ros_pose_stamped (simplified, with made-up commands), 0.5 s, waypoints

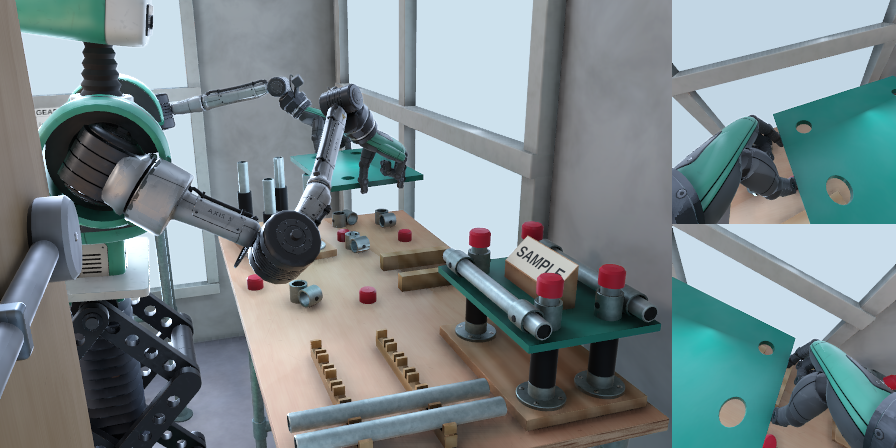R 547 17 227, 0 25 -97, 100 4 1, 44, tips 9 7 125, 12 87 126, 6 44 67, -10 41 59, -22 40 54. L 531 320 227, 4 -44 -90, -100 -7 -1, 33, tips 12 -15 125, 13 -81 126, 6 -43 68, -10 -40 61, -21 -40 55. Base. Camera 114 -1186 566, 25 91 -32, 96 -27 -3
right_pose: {position: {x: 0.5471, y: 0.0172, z: 0.2271}, orientation: {x: -0.686, y: -0.716, z: -0.092, w: 0.090}}
right_gripper: {position: 0.0436}
right_thumb: {thumb_x: 0.0092, thumb_y: 0.0071, thumb_z: 0.1246}
right_index: {index_x: 0.0120, index_y: 0.0875, index_z: 0.1260}
right_middle: {middle_x: 0.0063, middle_y: 0.0440, middle_z: 0.0666}
right_ring: {ring_x: -0.0097, ring_y: 0.0410, ring_z: 0.0592}
right_little: {little_x: -0.0215, little_y: 0.0404, little_z: 0.0538}
left_pose: {position: {x: 0.5310, y: 0.3203, z: 0.2274}, orientation: {x: 0.710, y: -0.666, z: 0.170, w: 0.153}}
left_gripper: {position: 0.0327}
left_thumb: {thumb_x: 0.0116, thumb_y: -0.0146, thumb_z: 0.1251}
left_index: {index_x: 0.0131, index_y: -0.0813, index_z: 0.1259}
left_middle: {middle_x: 0.0061, middle_y: -0.0434, middle_z: 0.0677}
left_ring: {ring_x: -0.0098, ring_y: -0.0398, ring_z: 0.0606}
left_little: {little_x: -0.0207, little_y: -0.0395, little_z: 0.0551}
base: {forward: 0.0000, left: 0.0000, turn_left: 0.000}

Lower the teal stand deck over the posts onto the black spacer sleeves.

right_pose: {position: {x: 0.4743, y: 0.1093, z: 0.2350}, orientation: {x: -0.664, y: -0.736, z: -0.090, w: 0.096}}
right_gripper: {position: 0.0519}
right_thumb: {thumb_x: 0.0148, thumb_y: 0.0010, thumb_z: 0.1245}
right_index: {index_x: 0.0149, index_y: 0.0925, index_z: 0.1259}
right_middle: {middle_x: 0.0063, middle_y: 0.0437, middle_z: 0.0709}
right_ring: {ring_x: -0.0097, ring_y: 0.0409, ring_z: 0.0636}
right_little: {little_x: -0.0206, little_y: 0.0390, little_z: 0.0571}
left_pose: {position: {x: 0.4450, y: 0.4007, z: 0.2333}, orientation: {x: 0.721, y: -0.654, z: 0.170, w: 0.155}}
left_gripper: {position: 0.0502}
left_thumb: {thumb_x: 0.0153, thumb_y: -0.0020, thumb_z: 0.1250}
left_index: {index_x: 0.0149, index_y: -0.0919, index_z: 0.1257}
left_middle: {middle_x: 0.0061, middle_y: -0.0439, middle_z: 0.0691}
left_ring: {ring_x: -0.0097, ring_y: -0.0413, ring_z: 0.0602}
left_little: {little_x: -0.0213, little_y: -0.0400, little_z: 0.0552}
base: {forward: 0.0002, left: 0.0000, turn_left: 0.000}
